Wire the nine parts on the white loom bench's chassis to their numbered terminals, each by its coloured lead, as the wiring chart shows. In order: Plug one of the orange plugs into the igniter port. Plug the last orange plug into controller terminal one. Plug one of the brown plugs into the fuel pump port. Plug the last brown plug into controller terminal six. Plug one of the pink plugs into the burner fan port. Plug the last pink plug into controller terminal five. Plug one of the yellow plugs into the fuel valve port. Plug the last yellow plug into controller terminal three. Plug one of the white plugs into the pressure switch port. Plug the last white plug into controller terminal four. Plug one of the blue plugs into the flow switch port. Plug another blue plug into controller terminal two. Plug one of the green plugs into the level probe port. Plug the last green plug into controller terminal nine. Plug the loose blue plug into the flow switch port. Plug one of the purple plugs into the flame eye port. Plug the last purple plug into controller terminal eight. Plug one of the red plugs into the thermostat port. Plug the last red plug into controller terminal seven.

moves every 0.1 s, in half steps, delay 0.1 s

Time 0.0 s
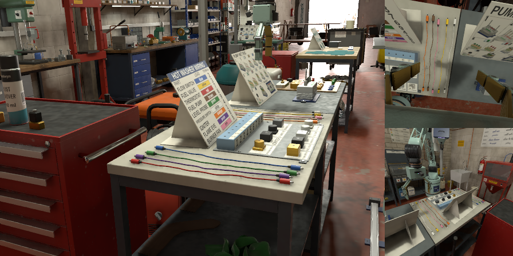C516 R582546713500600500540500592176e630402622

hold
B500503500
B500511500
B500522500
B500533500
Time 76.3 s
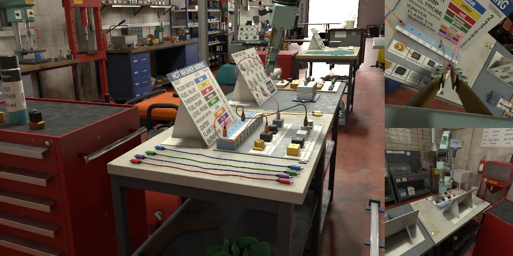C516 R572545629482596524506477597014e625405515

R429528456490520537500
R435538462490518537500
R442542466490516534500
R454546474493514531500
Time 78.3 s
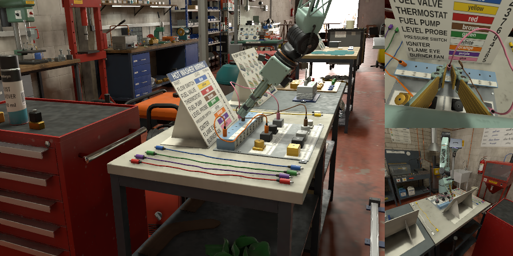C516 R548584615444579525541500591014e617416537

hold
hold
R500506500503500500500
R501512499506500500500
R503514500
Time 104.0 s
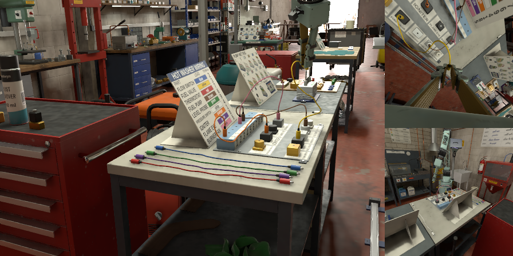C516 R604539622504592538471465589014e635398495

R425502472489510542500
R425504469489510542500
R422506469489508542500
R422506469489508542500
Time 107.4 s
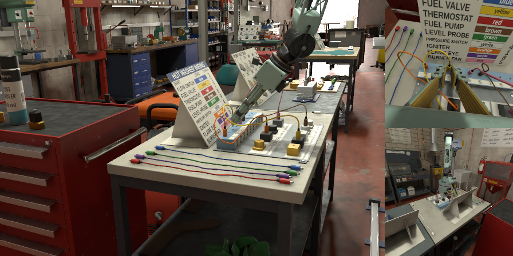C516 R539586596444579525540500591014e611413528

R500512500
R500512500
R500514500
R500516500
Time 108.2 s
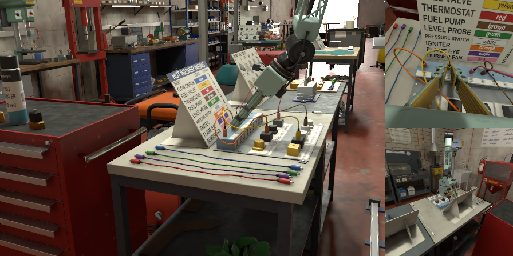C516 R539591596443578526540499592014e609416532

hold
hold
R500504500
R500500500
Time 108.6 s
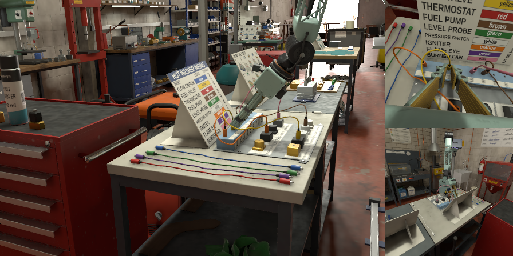C516 R539591596443578526540499592014e609416532

R500498500
hold
hold
R500500500499500501512
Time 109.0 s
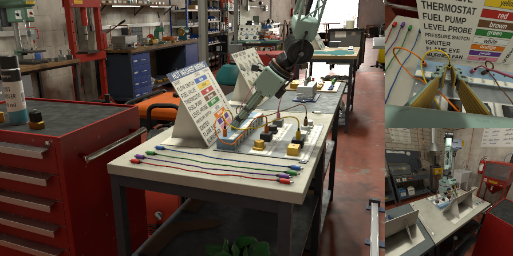C516 R539591595444579526541499591014e609416532

R500500500500500500500
hold
hold
hold
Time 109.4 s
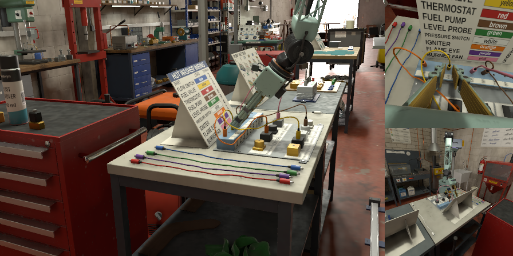C516 R539591595444579525540499591026e609416532

hold
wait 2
R508490497
R522470491
R536448484
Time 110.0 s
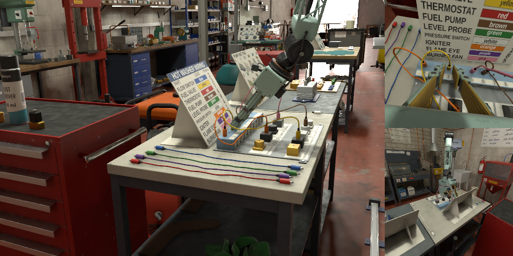C516 R540589595444579525541499591026e611414529

R546434480
R551428477
R556424475
R558420475
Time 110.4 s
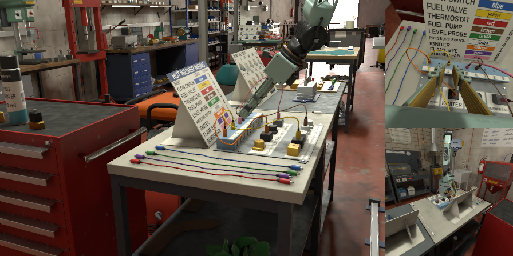C516 R549577591444579526541499591026e620407518

R560416473
R560416487
R561420513499500501500
R556432548
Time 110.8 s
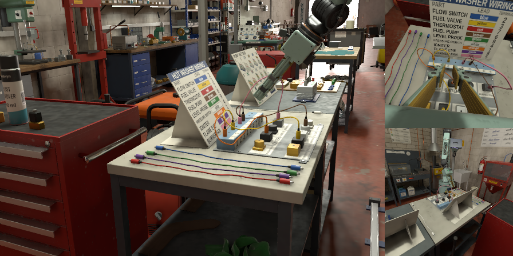C516 R563557587444578526541499591026e636398494

R547446576500498503500
R534464599500500503500
R527474609502500504500
R521482614503502503500
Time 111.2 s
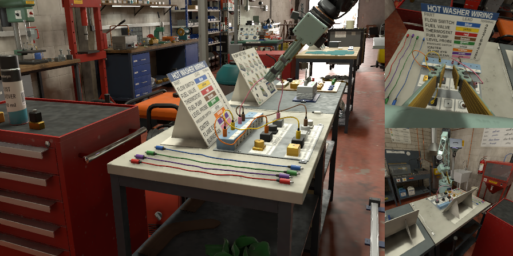C516 R572547603442577525540500592026e639399501

R519488615504502504500
R515492614506502505500
R512494617505502507500
R511496616505504507500
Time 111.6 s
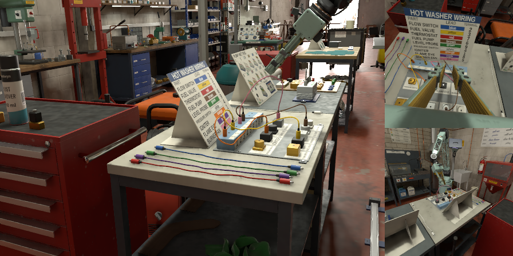C516 R575544624440576526540501592026e640403514

R508498616506504505500
R506500614507504507500
R505504616507504507500
R505506616507504507500
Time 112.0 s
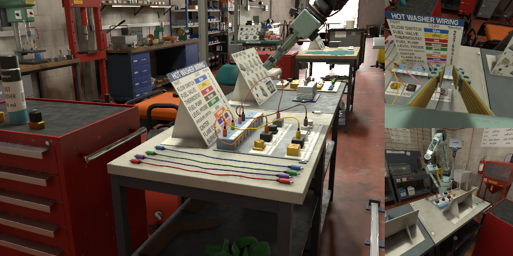C516 R577544650437573527540501592026e640413536

R499508613507502507500
R495512615507504507500
R492516612506504508500
R488520608
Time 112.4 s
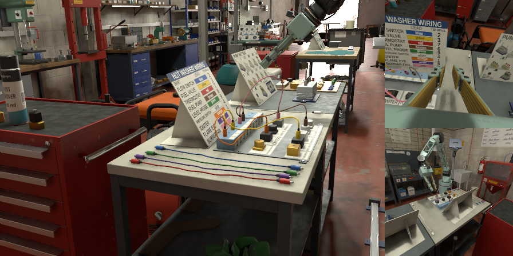C516 R578546674435571528540501591026e640424554

R485526605507504507500
R478530601507504507500
R474534596507504507500
R470540589507504507500
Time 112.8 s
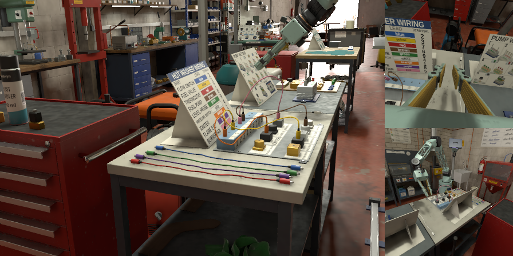C516 R574552696433569528540502591026e639438570

R467542581509504508500
R462546574506504508500
R459548566506504508500
R457550559
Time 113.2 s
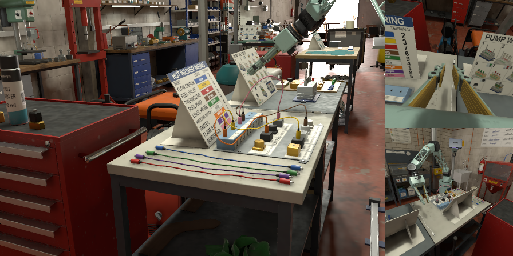C516 R568561712431566529541502591026e635452584

R458550549506504505500
R458548543506504505500
R458550537
R456548530504504504500
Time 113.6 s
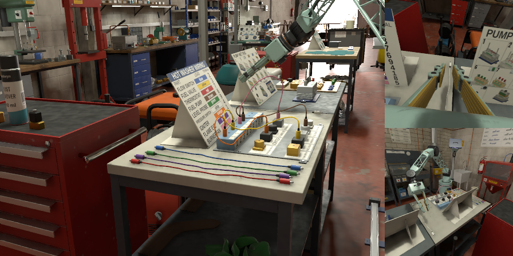C516 R559571722429564531541501591026e631464592

R459546524
R461546522
R461546519
R458544519
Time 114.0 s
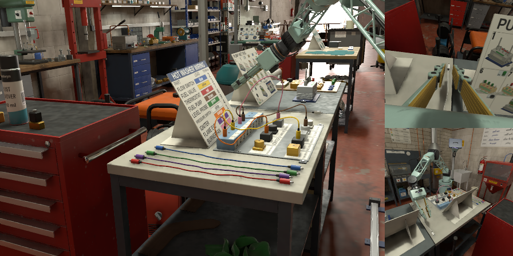C516 R551581727429563532542501591026e626473597

R460544517
R464542519
R468540514
R472532513
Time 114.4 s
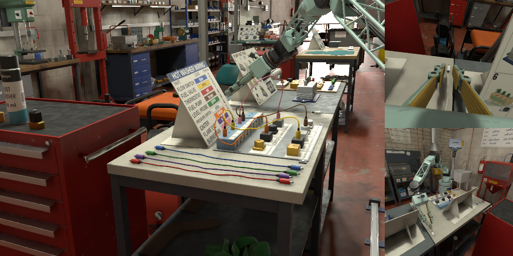C516 R543590731429563532542501591026e621481601

R479524508
R488514508
R494506503
R499504501501500501500
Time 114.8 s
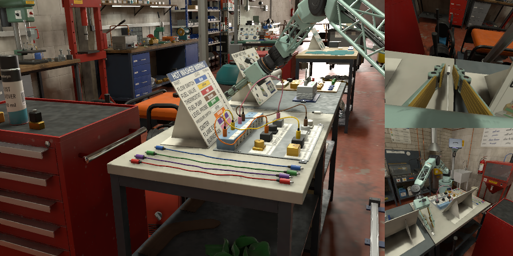C516 R539594732429562533542501591026e619485603

hold
hold
hold
R494508503
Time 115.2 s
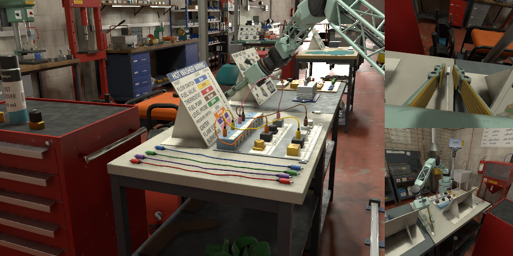C516 R539595732429562533542500591026e619485603

R489518506
R483530509
R485532508
R488528508
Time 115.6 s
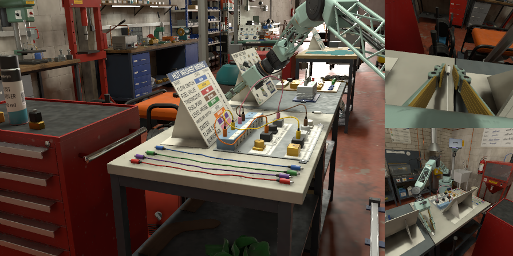C516 R536600734429562533542501591026e618490605

R490522505
R493514502
R496506502
R500502500
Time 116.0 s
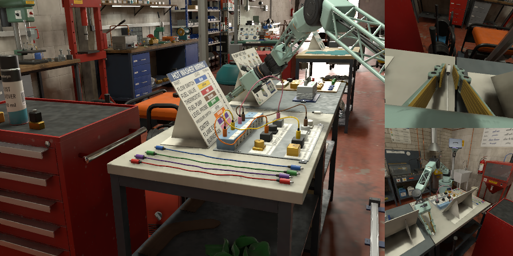C516 R535603734429562533542500591026e617493606

hold
hold
R500502500500500500474
hold
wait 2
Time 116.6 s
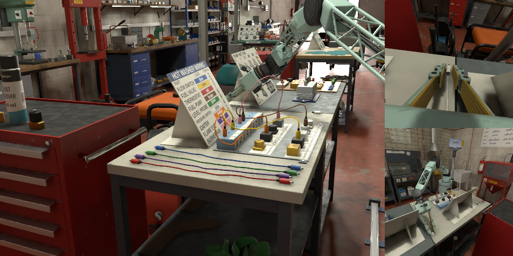C516 R535603735428561533542500591014e617493606

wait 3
R500502500
hold
hold
R500478500
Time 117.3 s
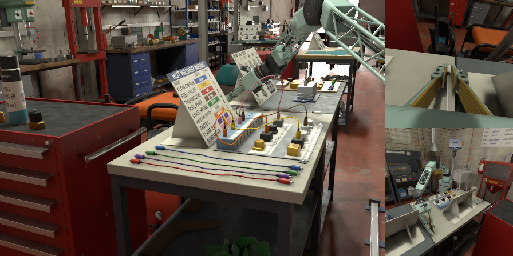C516 R535603735428561533542500591014e617493606

R501452501
R507422501501500499500
R510412501504500498500
R514406497
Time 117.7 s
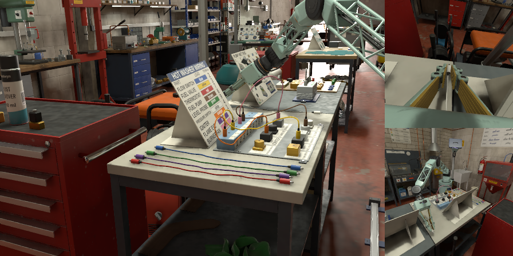C516 R536590735429561535543499590014e618485602

R518402495503500500500
R522398496500498497500
R525396490498498496500
R527402476495496493500
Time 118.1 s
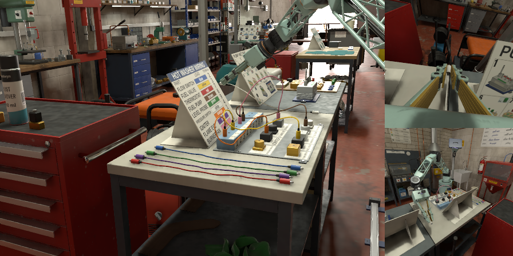C516 R540571734429561536543497590014e620475598

R526406456494496492500
R524422432488496489500
R520440410482496487500
R517456399479496484500
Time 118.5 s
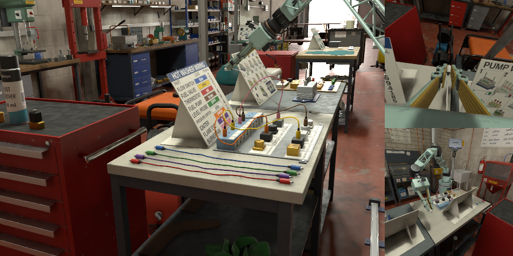C516 R545553723432566532542499591014e623460588

R514468393477494481500
R511476391475494480500
R509482389475494480500
R508486388476494478500
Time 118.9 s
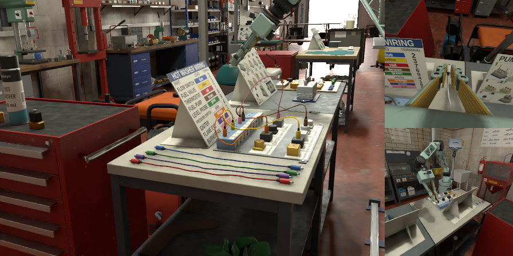C516 R549546698441578520541507591014e623441572

R506490386475494477500
R508494385476494476500
R506496386478494474500
R505496385478496474500
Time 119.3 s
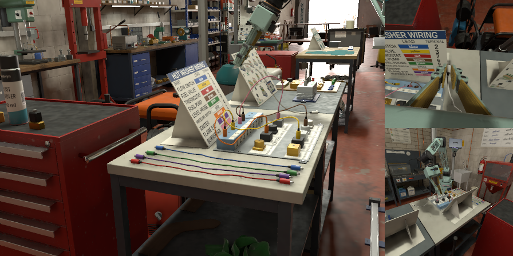C516 R550544674453588508540513590014e620431559

R504498387479496473500
R505502385480496471500
R506502386482496470500
R505506388482496470500
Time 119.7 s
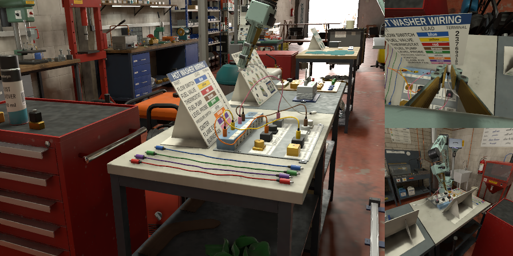C516 R552544650469595498542516589014e616423547

R505506385482494467500
R502510388484494467500
R504512389486494465500
R502516391489494465500
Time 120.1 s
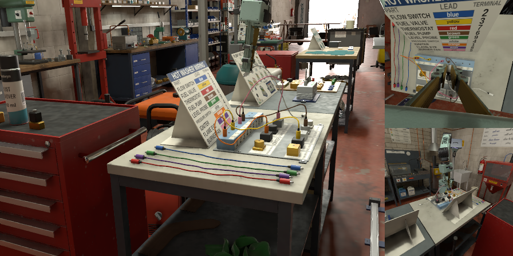C516 R553545627490599489543514589014e609419537

R504518392489494465500
R503522397490494464500
R501526401490492464500
R499530404493490464500
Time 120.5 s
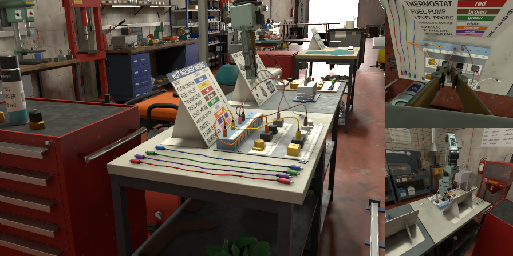C516 R554549605514598485542508591014e601417529

R499534409494490465500
R498542417494490465500
R497546424493490466500
R496552434494490471500
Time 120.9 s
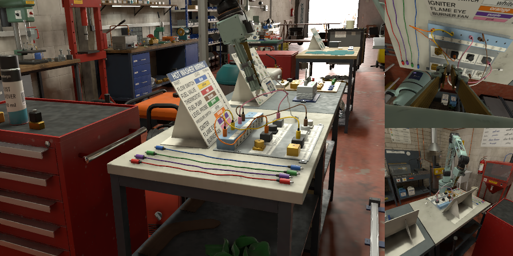C516 R554557588538591485536500593014e589419525

R496554442493490475500
R495556452492492479500
R493556464492494482500
R495556473494496486500
